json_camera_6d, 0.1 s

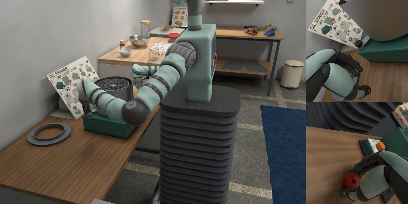R -74 -10 1740, 1 89 46, 23 45 -86, 29, tips 13 17 105, 20 58 106, 5 59 105. L -304 64 1232, 1 90 44, 47 38 -79, 29, tips 13 -18 104, 20 -60 105, 5 -60 105. Base. Camera 1501, -1 -90 -43
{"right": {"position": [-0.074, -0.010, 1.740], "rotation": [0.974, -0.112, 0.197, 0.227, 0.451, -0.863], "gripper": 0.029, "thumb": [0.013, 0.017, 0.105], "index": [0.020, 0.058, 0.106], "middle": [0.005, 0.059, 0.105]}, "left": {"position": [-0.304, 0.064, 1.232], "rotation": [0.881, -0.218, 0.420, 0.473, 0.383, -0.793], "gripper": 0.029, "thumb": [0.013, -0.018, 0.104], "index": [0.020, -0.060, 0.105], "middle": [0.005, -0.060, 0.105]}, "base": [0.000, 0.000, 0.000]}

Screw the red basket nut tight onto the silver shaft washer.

{"right": {"position": [-0.074, -0.010, 1.740], "rotation": [0.974, -0.112, 0.197, 0.227, 0.452, -0.863], "gripper": 0.014, "thumb": [0.013, 0.023, 0.103], "index": [0.020, 0.056, 0.106], "middle": [0.005, 0.058, 0.104]}, "left": {"position": [-0.304, 0.064, 1.232], "rotation": [0.881, -0.218, 0.420, 0.473, 0.382, -0.794], "gripper": 0.029, "thumb": [0.013, -0.019, 0.104], "index": [0.020, -0.060, 0.105], "middle": [0.005, -0.061, 0.105]}, "base": [0.000, 0.000, 0.000]}
